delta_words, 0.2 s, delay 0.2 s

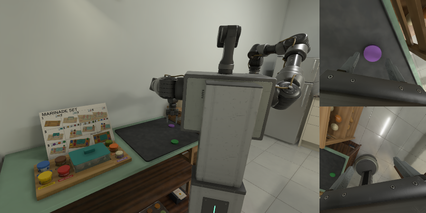R 684 223 1175, 0 100 0, 98 0 -22, 110. L 125 568 1359, 0 100 0, 99 0 -13, 71. Base. Camera 1402, 1 30 95, 100 -3 0

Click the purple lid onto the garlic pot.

R right 0 L left 1 down 11 tipright 1 B500500500
